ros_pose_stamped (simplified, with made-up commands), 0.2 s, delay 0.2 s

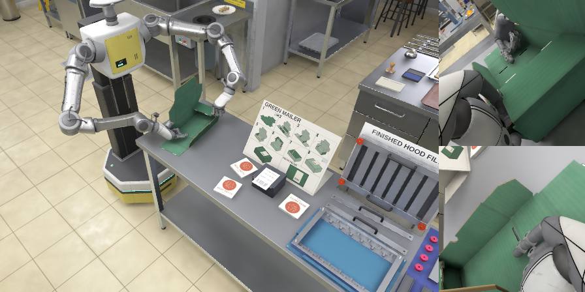R 585 -28 46, -8 98 -20, 76 -7 -64, 60, tips 10 -2 134, 16 102 136, 7 47 80, -10 43 71. L 670 180 44, 0 -3 -100, 1 100 -3, 0, tips 18 -40 123, 22 -54 119, 7 -48 67, -12 -47 60. Base. Camera 1723 -946 1245, -50 54 -68, 73 68 -1
right_pose: {position: {x: 0.5846, y: -0.0280, z: 0.0456}, orientation: {x: -0.691, y: -0.348, z: -0.240, w: 0.587}}
right_gripper: {position: 0.0605}
right_thumb: {thumb_x: 0.0100, thumb_y: -0.0022, thumb_z: 0.1339}
right_index: {index_x: 0.0159, index_y: 0.1019, index_z: 0.1357}
right_middle: {middle_x: 0.0069, middle_y: 0.0471, middle_z: 0.0800}
right_ring: {ring_x: -0.0105, ring_y: 0.0431, ring_z: 0.0711}
left_pose: {position: {x: 0.6702, y: 0.1799, z: 0.0437}, orientation: {x: -0.006, y: -1.000, z: 0.014, w: 0.002}}
left_gripper: {position: 0.0000}
left_thumb: {thumb_x: 0.0178, thumb_y: -0.0397, thumb_z: 0.1229}
left_index: {index_x: 0.0216, index_y: -0.0540, index_z: 0.1191}
left_middle: {middle_x: 0.0069, middle_y: -0.0477, middle_z: 0.0674}
left_ring: {ring_x: -0.0115, ring_y: -0.0468, ring_z: 0.0603}
base: {forward: 0.0000, left: 0.0000, turn_left: 0.000}

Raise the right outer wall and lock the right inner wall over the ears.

right_pose: {position: {x: 0.5853, y: -0.0272, z: 0.0254}, orientation: {x: -0.700, y: -0.330, z: -0.219, w: 0.594}}
right_gripper: {position: 0.0660}
right_thumb: {thumb_x: 0.0110, thumb_y: 0.0065, thumb_z: 0.1341}
right_index: {index_x: 0.0037, index_y: 0.1294, index_z: 0.1229}
right_middle: {middle_x: 0.0069, middle_y: 0.0471, middle_z: 0.0801}
right_ring: {ring_x: -0.0103, ring_y: 0.0445, ring_z: 0.0728}
left_pose: {position: {x: 0.6660, y: 0.1765, z: 0.0176}, orientation: {x: -0.024, y: -0.998, z: 0.054, w: 0.010}}
left_thumb: {thumb_x: 0.0198, thumb_y: -0.0549, thumb_z: 0.1165}
left_index: {index_x: 0.0217, index_y: -0.0474, index_z: 0.1176}
left_middle: {middle_x: 0.0068, middle_y: -0.0489, middle_z: 0.0677}
left_ring: {ring_x: -0.0116, ring_y: -0.0469, ring_z: 0.0604}
base: {forward: -0.0001, left: -0.0001, turn_left: 0.000}
